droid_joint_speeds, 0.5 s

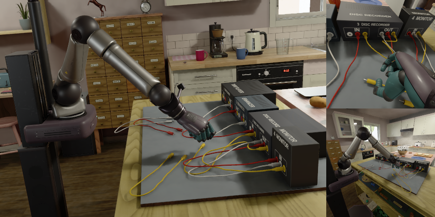R joints 53 43 24 94 38 13 -34, 590 -255 56, 21 37 -91, 84 -55 -3, 11, tips 18 29 107, 18 65 108, 7 44 74, -10 40 66, -21 39 60. Torso joints 706. Base. Camera 419 -1499 547, 3 96 -28, 100 -5 -8

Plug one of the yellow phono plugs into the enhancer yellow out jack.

[0.12, 0.03, 0.11, 0.01, -0.01, 0.02, -0.13, 0.89, 0.000, 0.000, 0.000, 0.000, 0.000, 0.000, 0.000, 0.000, 0.000, 0.000, 0.000, 0.000, 0.000, 0.000, 0.000, 0.000, 0.000, 0.000, 0.000]
